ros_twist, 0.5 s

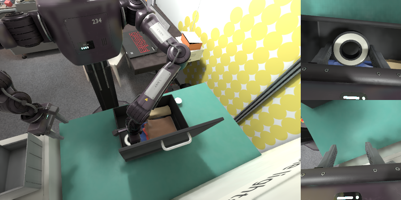R 376 -241 261, 11 26 -96, 92 -39 0, 62. L 465 17 61, -2 -14 -99, -99 14 0, 78. Base. Camera 750 -56 848, -50 30 -82, 45 89 6

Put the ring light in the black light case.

right_twist: {linear: {x: 0.000, y: 0.000, z: 0.000}, angular: {x: 0.00, y: 0.00, z: 0.00}}
right_gripper: {position: 0.062}
left_twist: {linear: {x: 0.000, y: 0.000, z: -0.008}, angular: {x: 0.00, y: 0.00, z: 0.00}}
left_gripper: {position: 0.068}
cmd_vel: {linear: {x: 0.000, y: 0.000}, angular: {z: 0.000}}
